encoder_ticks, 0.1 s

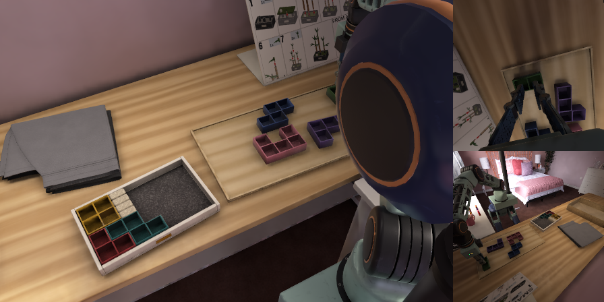R joints 40 59 14 56 -13 67 -115, 580 -364 81, 0 0 -100, -100 4 0, 24. Torso joints 295. Camera -118 366 876, 59 -29 -76, -45 -89 -2
2500,2718,2205,2680,1900,2806,742,24,295

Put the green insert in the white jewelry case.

2499,2722,2203,2693,1900,2784,750,24,295
